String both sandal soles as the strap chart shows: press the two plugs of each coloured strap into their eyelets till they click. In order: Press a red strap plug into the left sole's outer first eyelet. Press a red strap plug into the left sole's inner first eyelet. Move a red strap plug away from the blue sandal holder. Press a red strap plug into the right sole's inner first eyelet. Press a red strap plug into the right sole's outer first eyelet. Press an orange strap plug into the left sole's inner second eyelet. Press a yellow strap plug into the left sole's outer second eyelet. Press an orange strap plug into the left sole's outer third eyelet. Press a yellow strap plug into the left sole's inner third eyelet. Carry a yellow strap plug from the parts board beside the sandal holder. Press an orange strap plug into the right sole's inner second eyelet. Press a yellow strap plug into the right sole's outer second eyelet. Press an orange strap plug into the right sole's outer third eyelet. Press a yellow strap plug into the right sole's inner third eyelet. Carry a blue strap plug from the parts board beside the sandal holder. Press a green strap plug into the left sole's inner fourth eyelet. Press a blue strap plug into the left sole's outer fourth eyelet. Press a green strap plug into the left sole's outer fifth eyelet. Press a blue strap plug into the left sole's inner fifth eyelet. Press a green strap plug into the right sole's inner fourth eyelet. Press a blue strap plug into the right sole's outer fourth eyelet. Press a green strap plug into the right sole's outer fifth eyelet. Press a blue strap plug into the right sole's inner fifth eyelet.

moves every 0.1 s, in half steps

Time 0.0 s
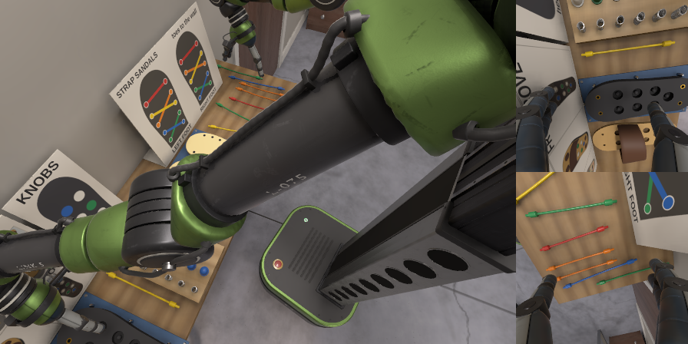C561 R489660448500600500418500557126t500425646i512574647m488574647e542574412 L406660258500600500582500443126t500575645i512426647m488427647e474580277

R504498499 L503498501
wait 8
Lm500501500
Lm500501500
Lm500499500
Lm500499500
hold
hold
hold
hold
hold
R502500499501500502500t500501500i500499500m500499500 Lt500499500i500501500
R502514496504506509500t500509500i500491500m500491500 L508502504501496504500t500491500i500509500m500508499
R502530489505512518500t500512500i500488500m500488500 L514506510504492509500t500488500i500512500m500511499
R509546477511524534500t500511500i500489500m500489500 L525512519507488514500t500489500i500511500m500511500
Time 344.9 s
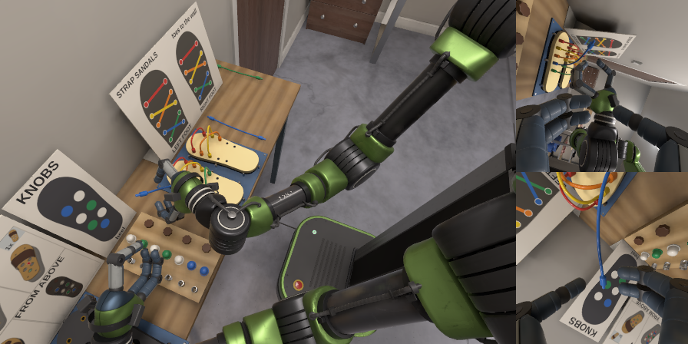C561 R442648318425560528518559421040t500471630i512528631m488528631e559639336 L447633283517509598480403512026t500522629i512479631m488479631e524647251

R503500501500498500500
hold
hold
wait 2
R502498503 L502498503
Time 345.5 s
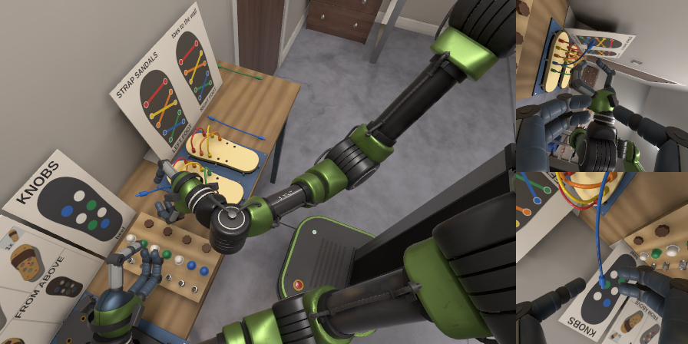C561 R442648318425560528519559421040t500471630i512528631m488528631e559640336 L447633283517509598480403512026t500522629i512479631m488479631e524647251

R504498507 L503498505
hold
L505498504
hold
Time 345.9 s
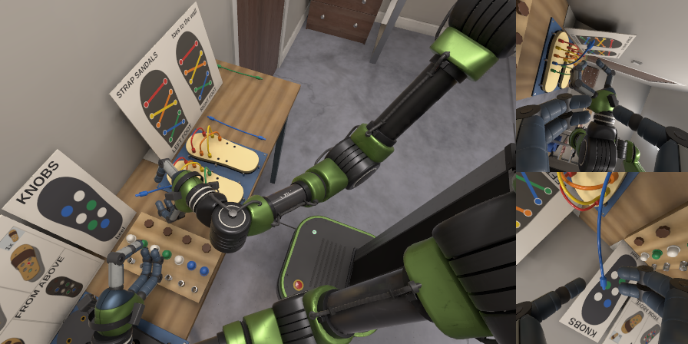C561 R443648319425560528519559421040t500471630i512528631m488528631e559640336 L447633283517509598481403512026t500522629i512479631m488479631e525647251

hold
hold
R493504504494498499500t500505500i500495500m500495500
R483512507488496496500
R473520511486494493500t500505500i500495500m500495500
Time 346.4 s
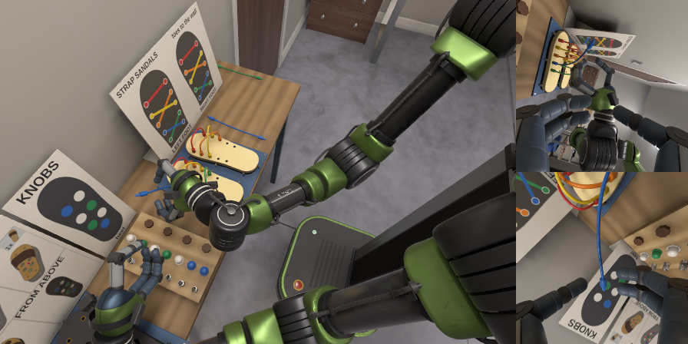C561 R442648319425561526519558421036t500473630i512526631m488526631e559640337 L447633283517509598481403512026t500522629i512479631m488479631e525647251

R471524510487494495500t500505500i500495500m500495500
R475522510491494497500t500505500i500495500m500495500
R481516508t500505500i500495500m500495500
R491508504t500505500i500495500m500495500
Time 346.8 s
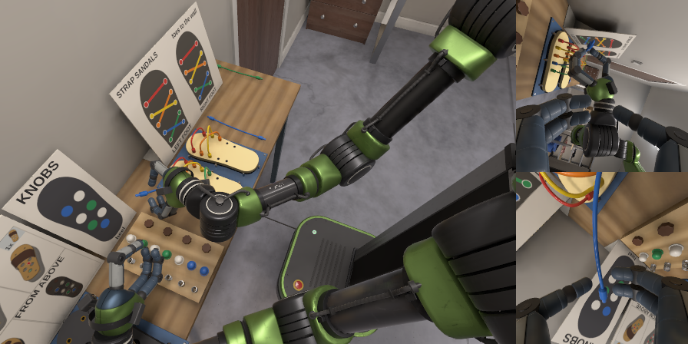C561 R436653321426565519524551417022t500480630i512519631m488519630e556639338 L447633284517509598480403512026t500522629i512479631m488479631e525647251

R498502501500500500500t500505500i500495500m500495500
Rt500505500i500495500m500495500
Rt500505500i500495500m500495500
Rt500505500i500495500m500495500
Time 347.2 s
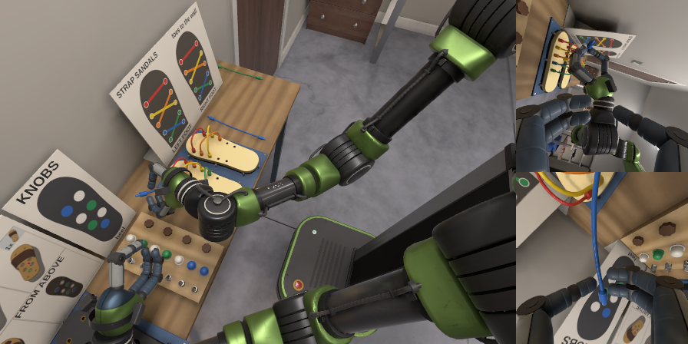C561 R436653321426565519524551417011t500486630i512514631m488514631e556638338 L447633283517509598481403512026t500522629i512479631m488479631e525647251

Rt500505500i500495500m500495500
Rt500505500i500495500m500495500
Rt500505500i500495500m500495500
Rt500505500i500494500m500500499
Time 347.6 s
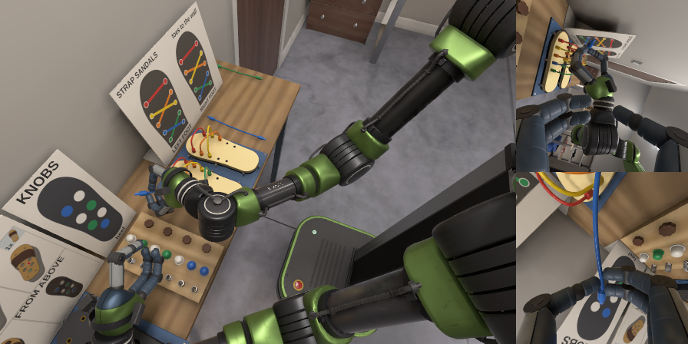C561 R436653321426565519524551417002t500490630i512509631m488509631e556638338 L447633283517509598480403512026t500522629i512479631m488479631e525647251

Rt500501499i500494499m500500499
Ri500493498
Rt500504498i500497498m500497499
Rt500506496i500497497m500496498
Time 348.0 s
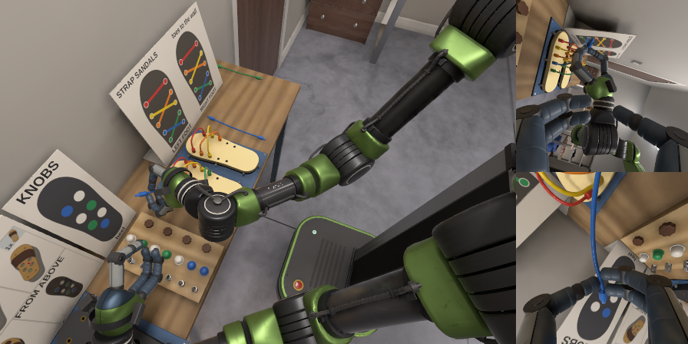C561 R436653321426565519524551417002t500489631i512506632m488510631e556638338 L447633283517509598481403512026t500522629i512479631m488479631e525647251

R505496504498500504500t500506497m500497499
R510492508493502514500
R519484514485506532500i500497498
R529478521476512550500
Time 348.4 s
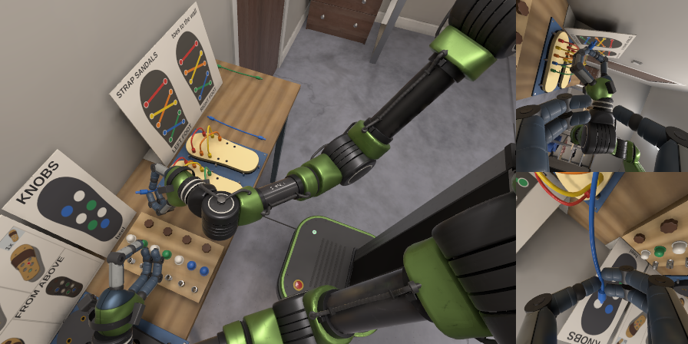C561 R437652322422560518519550415001t500491630i512508631m488510631e558640339 L447633283517509598480403512026t500522629i512479631m488479631e525647251

R535472527468518563500m500497499
R539472529462522572500t500505497i500496498
R539474529460524573500t500506497
R539478529457526572500i500495497m500496498
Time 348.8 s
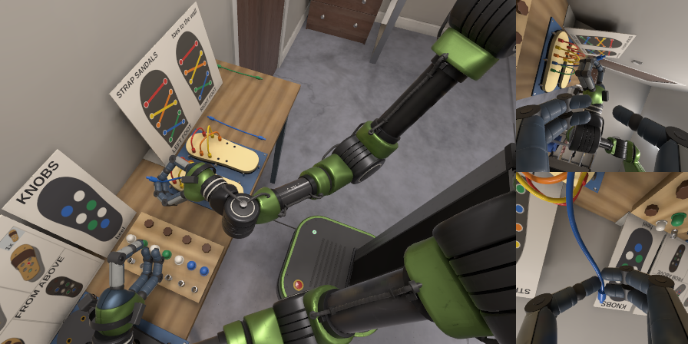C561 R442647326406530518492533406001t500491630i512508631m488510631e567646343 L447633284517509598481403512026t500522629i512479631m488479631e525647251

R539482529455528569500t500507496
R538484528451530567500i500494497m500495498
R537488526450530565500
R534494525448532562500
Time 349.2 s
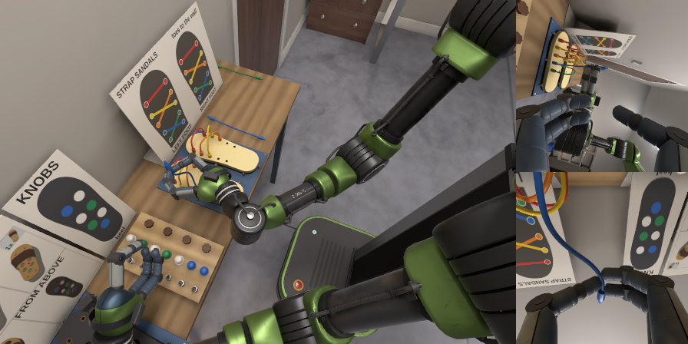C561 R448644331405499530470499405000t500491630i512508631m488509631e569647343 L447633283517509598481403512026t500522629i512479631m488479631e525647251

R535500527447532560500t500507496
R533504528443532558500
R532506526439530556500
R532510526436528552500
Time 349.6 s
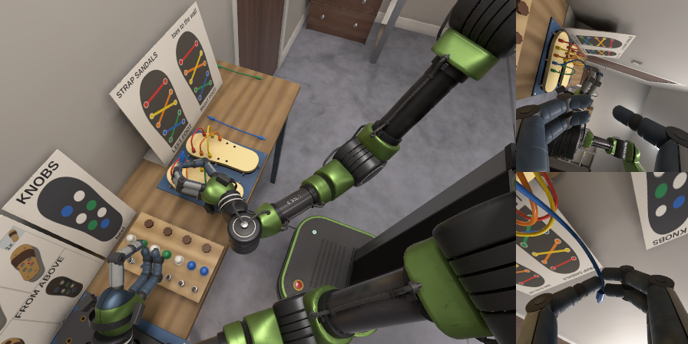C561 R454644336416481551461457419000t500492630i512508631m488509630e566645340 L447633283517509598481403512026t500522629i512479631m488479631e525647251

R532514526434526549500
R531516525431524549500
R530518523430522547500
R530522523428520546500
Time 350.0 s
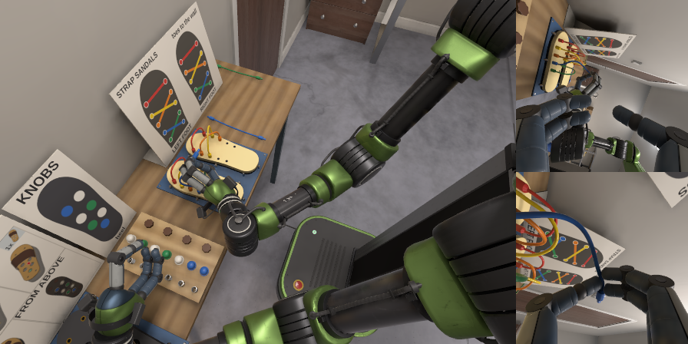C561 R459647340430482569470420449000t500492630i512508632m488509630e565644340 L447633283517509598481403512026t500522629i512479631m488479631e525647251

R528524524426516545500
R527528523425512543500
R526528521425510543500
R525532519424506541500
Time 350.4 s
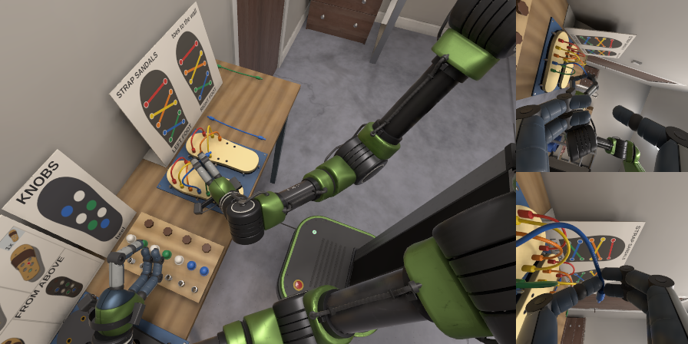C561 R463652344439498580491401491000t500492630i512508632m488509630e569647343 L447633283517509598480403512026t500522629i512479631m488479631e525647251

R521532517424502541500
R521534517425498543500
R520534515425496543500
R519536514426494545500
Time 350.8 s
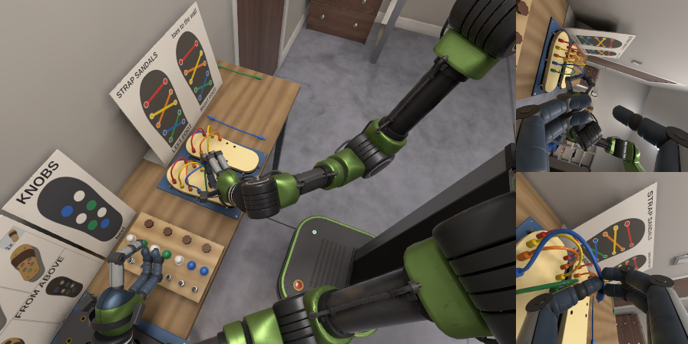C561 R467658347438518576515407535000t500492630i512508632m488509630e578651351 L447633283517509598480403512026t500522629i512479631m488479631e525647251

R516536513428490546500
R513538513429486548500
R512538511431484549500
R510538508434482549500
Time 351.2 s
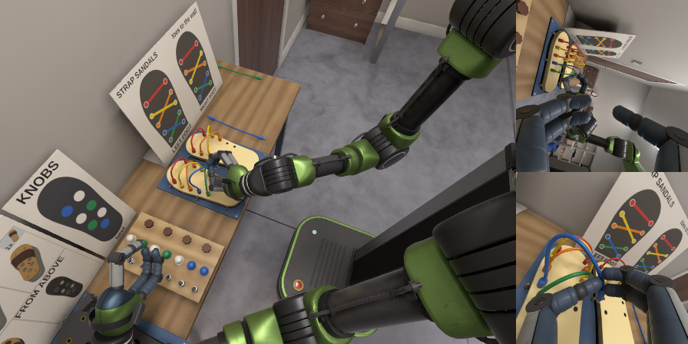C561 R468665348427530561533437570000t500492630i512508632m488509630e593655360 L447633283517509598481403512026t500522629i512479631m488479631e525647251

R508536504440482547500
R507530503450484544500
R505522504460486537500
R504516502473490528500
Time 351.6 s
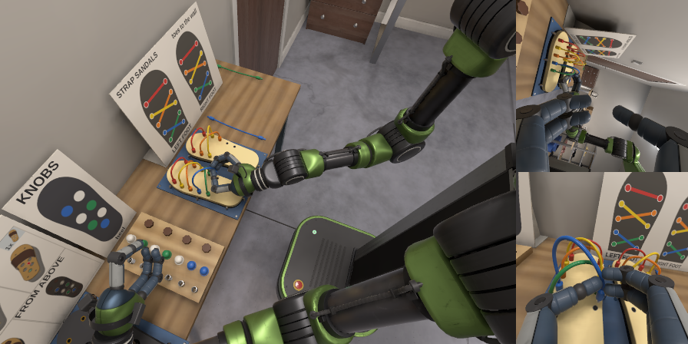C561 R469671348415527545537472588000t500492630i512508631m488509630e605656365 L447633283517509598481403512026t500522629i512479631m488479631e524647251

R504510502482494520500
R503504501491496511500t500505497i500496498m500497499
Rt500504498m500498499
hold
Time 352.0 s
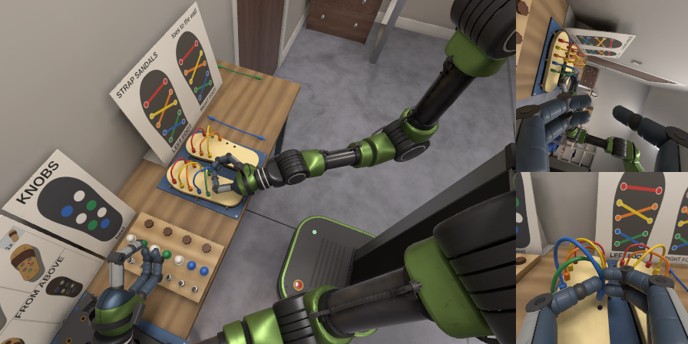C561 R469672348411523540537482591000t500491630i512508631m488509631e608656366 L447633283517509598481403512026t500522629i512479631m488479631e524647251

hold
hold
hold
R508506497508500497500
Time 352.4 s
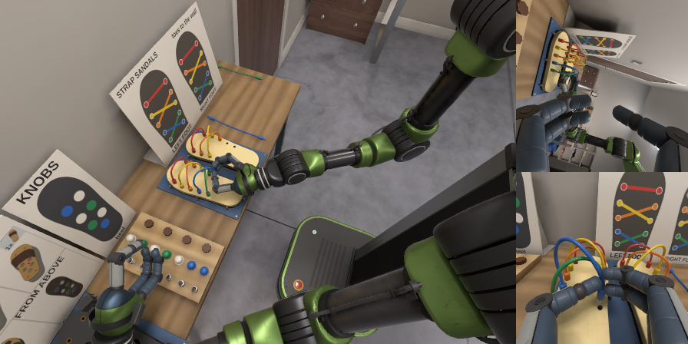C561 R469672348411523540537482591000t500491630i512508632m488509631e608656366 L447633283517509598481403512026t500522629i512479631m488479631e524647251

R511510495513500494500
R509512496513500494500
R506510498
R503508501
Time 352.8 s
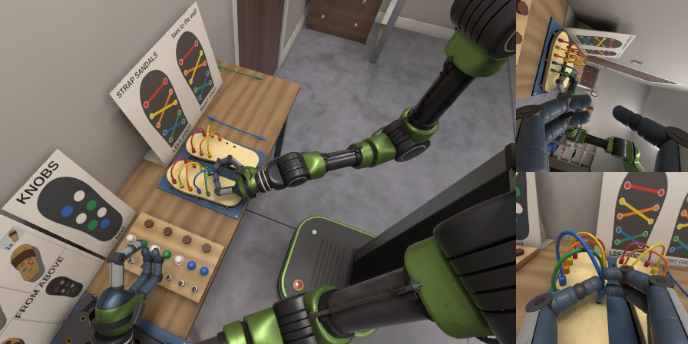C561 R470674348412523541536476590000t500491630i512508632m488509631e608656366 L447633283517509598481403512026t500522629i512479631m488479631e524647251

R501508502
R501506502
R501506502
hold
